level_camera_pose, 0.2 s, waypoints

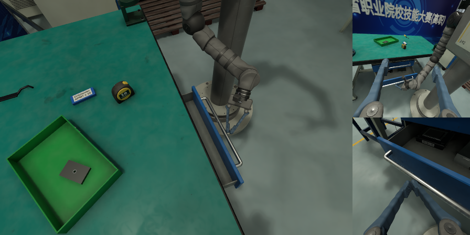R 181 796 397, -31 66 -68, -91 1 42, 0. L 421 255 464, -95 30 9, 10 0 100, 124. Camera 1351, -7 85 51, 100 8 0
R545699349469566432409501542000 L605564366405530509510500600124

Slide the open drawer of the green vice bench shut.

R520699342456565438419500558000
